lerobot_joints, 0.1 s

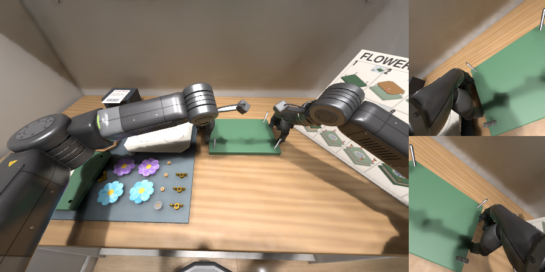R joints 89 57 -60 110 60 -81 50, 581 -259 21, 1 6 -100, 100 -3 1, 37, tips 10 12 124, 13 84 125, 6 44 71, -10 41 63, -21 40 57. L joints 105 17 -81 97 54 -89 80, 583 -16 22, 1 -6 -100, -100 -2 -1, 38, tips 8 -12 124, 12 -85 125, 6 -44 72, -10 -41 65, -21 -39 59. Torso joints 124. Base. Head 0 30. Camera 218 -2 375, 71 0 -70, 0 -100 0
{"right_j1.pos": 89.0, "right_j2.pos": 57.3, "right_j3.pos": -60.0, "right_j4.pos": 109.9, "right_j5.pos": 60.5, "right_j6.pos": -81.4, "right_j7.pos": 50.3, "right_grip.pos": 38, "right_thumb_x.pos": 10.1, "right_thumb_y.pos": 12.2, "right_thumb_z.pos": 123.6, "right_index_x.pos": 12.5, "right_index_y.pos": 84.3, "right_index_z.pos": 124.9, "right_middle_x.pos": 6.1, "right_middle_y.pos": 43.6, "right_middle_z.pos": 70.9, "right_ring_x.pos": -9.8, "right_ring_y.pos": 40.5, "right_ring_z.pos": 62.9, "right_little_x.pos": -21.4, "right_little_y.pos": 39.7, "right_little_z.pos": 56.8, "left_j1.pos": 104.9, "left_j2.pos": 17.1, "left_j3.pos": -80.7, "left_j4.pos": 97.3, "left_j5.pos": 54.4, "left_j6.pos": -89.5, "left_j7.pos": 79.9, "left_grip.pos": 39, "left_thumb_x.pos": 8.5, "left_thumb_y.pos": -11.6, "left_thumb_z.pos": 123.7, "left_index_x.pos": 12.5, "left_index_y.pos": -84.7, "left_index_z.pos": 124.7, "left_middle_x.pos": 6.2, "left_middle_y.pos": -43.6, "left_middle_z.pos": 72.5, "left_ring_x.pos": -9.6, "left_ring_y.pos": -40.7, "left_ring_z.pos": 64.6, "left_little_x.pos": -21.0, "left_little_y.pos": -38.9, "left_little_z.pos": 58.6, "t1.pos": 124.5, "forward.pos": 0.0, "left.pos": 0.0, "turn_left.pos": 0.0, "pan.pos": 0.1, "tilt.pos": 29.6}

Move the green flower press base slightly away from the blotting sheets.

{"right_j1.pos": 88.2, "right_j2.pos": 56.9, "right_j3.pos": -60.2, "right_j4.pos": 110.5, "right_j5.pos": 60.2, "right_j6.pos": -79.9, "right_j7.pos": 50.0, "right_grip.pos": 39, "right_thumb_x.pos": 15.1, "right_thumb_y.pos": 10.3, "right_thumb_z.pos": 124.6, "right_index_x.pos": 15.5, "right_index_y.pos": 83.3, "right_index_z.pos": 125.9, "right_middle_x.pos": 6.1, "right_middle_y.pos": 43.6, "right_middle_z.pos": 71.9, "right_ring_x.pos": -9.8, "right_ring_y.pos": 40.5, "right_ring_z.pos": 63.9, "right_little_x.pos": -21.3, "right_little_y.pos": 39.7, "right_little_z.pos": 57.6, "left_j1.pos": 104.1, "left_j2.pos": 16.8, "left_j3.pos": -80.9, "left_j4.pos": 97.4, "left_j5.pos": 53.8, "left_j6.pos": -88.1, "left_j7.pos": 79.5, "left_grip.pos": 39, "left_thumb_x.pos": 14.5, "left_thumb_y.pos": -11.1, "left_thumb_z.pos": 124.8, "left_index_x.pos": 14.7, "left_index_y.pos": -82.3, "left_index_z.pos": 125.0, "left_middle_x.pos": 6.2, "left_middle_y.pos": -43.6, "left_middle_z.pos": 72.6, "left_ring_x.pos": -9.7, "left_ring_y.pos": -40.8, "left_ring_z.pos": 64.7, "left_little_x.pos": -20.6, "left_little_y.pos": -38.9, "left_little_z.pos": 58.6, "t1.pos": 124.8, "forward.pos": -0.1, "left.pos": 0.0, "turn_left.pos": 0.0, "pan.pos": 0.1, "tilt.pos": 29.6}
